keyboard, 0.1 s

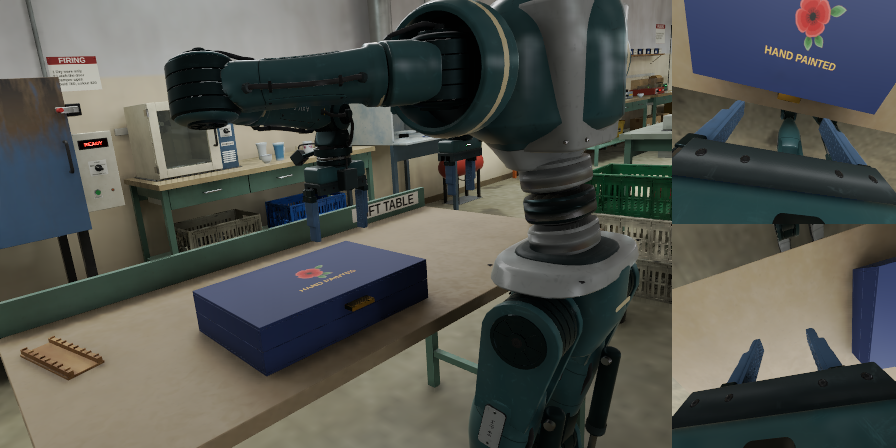R 289 233 1198, 0 100 1, -79 0 -61, 60. L -15 229 892, -1 100 0, 76 1 64, 105. Base. Camera 449, -2 24 97, 100 10 0

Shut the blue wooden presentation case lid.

L> a5 r10
